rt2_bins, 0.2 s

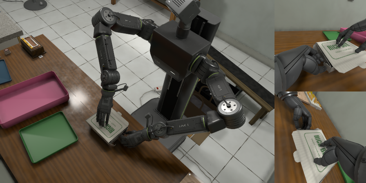R 550 10 69, -2 -1 -100, 81 58 -2, 54, tips 13 23 105, 18 84 106, 3 97 104, -11 96 101, -25 91 84. L 544 131 33, -1 -70 -71, -100 2 0, 16, tips 13 -25 105, 18 -53 105, 3 -54 105, -11 -54 102, -24 -56 92. Base. Camera 927 499 994, -49 -42 -76, -72 69 9

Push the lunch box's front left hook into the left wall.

0 128 128 128 128 128 128 86 128 128 128 129 127 128 128 128 128 128 128 128 128 128 128 128 128 128 128 128 128 204 128 128 128 128 128 128 128 128 128 128 128 128 128 128 128 128 128 128
